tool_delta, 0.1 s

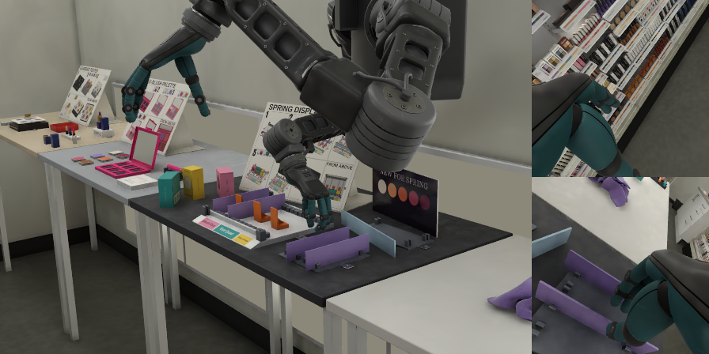R 98 539 1621, 1 100 0, 56 0 -83, 20, tips 15 29 125, 24 64 126, 6 65 126, -10 40 66. L -166 185 1166, 0 100 0, 100 0 9, 96, tips 15 12 123, 21 -106 124, 4 -106 125, -12 -107 122. Base. Camera 617, -1 25 97, 100 4 0

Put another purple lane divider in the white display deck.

R503500504500500500501t500500500r500500500 L500500500 B500500500
